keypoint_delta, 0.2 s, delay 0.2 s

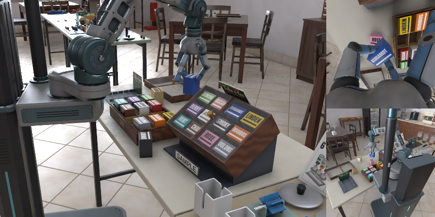R 116 382 1326, 0 100 0, -86 0 50, 39, tips 0 -30 157, 126 0 136, 0 28 158, -126 0 136. Base. Camera 594, 0 37 93, 100 -1 0

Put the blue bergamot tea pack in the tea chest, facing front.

R420532485491500538505500463t500506498m500491497 B500500500
